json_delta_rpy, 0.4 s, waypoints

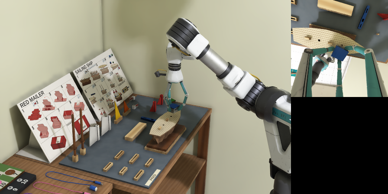R 114 -635 162, -1 0 -100, -96 -27 1, 41, tips 0 -25 198, 24 13 199, -24 13 199. Base. Camera 1321 961 1118, -50 -76 -41, -84 54 1

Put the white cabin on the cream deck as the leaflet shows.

{"arm": {"position": {"x": 100.9, "y": 50.9, "z": -1.3}, "rotation": {"roll": 0.1, "pitch": -0.4, "yaw": 13.6}, "grip": 0.15, "thumb": {"thumb_x": 0.0, "thumb_y": 5.9, "thumb_z": -1.0}, "index": {"index_x": -13.0, "index_y": -5.4, "index_z": -3.1}, "middle": {"middle_x": 12.9, "middle_y": -5.4, "middle_z": -3.1}}, "base": {"forward": 0.0, "left": -0.1, "turn_left": 0.0}}
